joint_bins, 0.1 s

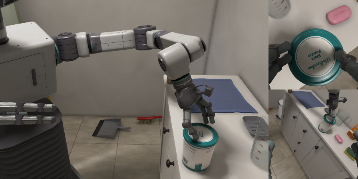R joints 68 30 -14 121 100 -89 51, 554 -70 325, 8 90 -44, 90 13 43, 126, tips 0 -75 146, 12 74 147, -12 74 147. L joints 112 58 -85 86 -108 79 -55, 732 356 153, 49 13 -86, 12 -99 -7, 73, tips 0 46 145, 12 -44 147, -12 -45 147. Torso joints 146. Camera 999 -185 626, -63 59 -51, 68 73 0

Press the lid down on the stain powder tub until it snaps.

128 128 128 128 128 128 128 255 128 128 128 128 128 128 128 128 128 128 128 128 128 128 128 128 149 128 128 128 128 128 128 128 128 128 128
